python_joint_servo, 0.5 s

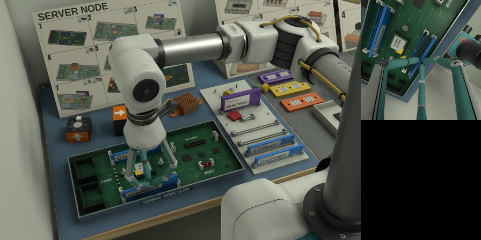R joints 94 6 -83 101 -94 97 94, 389 138 897, 5 0 -100, -100 -2 -5, 9, tips 0 -12 198, 8 7 197, -7 8 197. Torso joints 272. Camera -167 242 1575, 71 -23 -66, -33 -94 -2
arm.servo_j([1.640, 0.102, -1.453, 1.767, -1.635, 1.698, 1.640])
arm.gripper.move(0.009)
arm.move_thumb(0.000, -0.012, 0.198)
arm.move_index(0.008, 0.007, 0.197)
arm.move_middle(-0.007, 0.008, 0.197)
torso.move(0.272)

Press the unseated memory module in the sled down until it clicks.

arm.servo_j([1.639, 0.108, -1.447, 1.744, -1.623, 1.699, 1.612])
arm.gripper.move(0.071)
arm.move_thumb(0.000, -0.043, 0.199)
arm.move_index(0.036, 0.021, 0.199)
arm.move_middle(-0.036, 0.021, 0.199)
